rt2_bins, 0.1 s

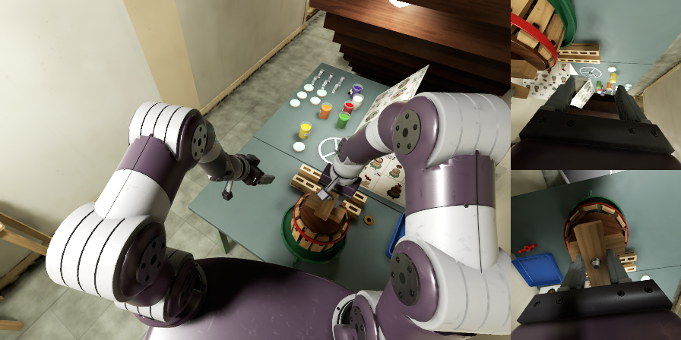R 395 -141 313, -2 0 -100, 39 92 0, 40. L 466 79 294, 52 -42 -74, 62 79 -1, 74. Base. Camera 13 14 969, 56 11 -82, 19 -98 0

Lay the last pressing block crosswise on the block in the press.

0 128 128 124 128 128 128 175 128 128 128 128 128 128 53 128 128 128
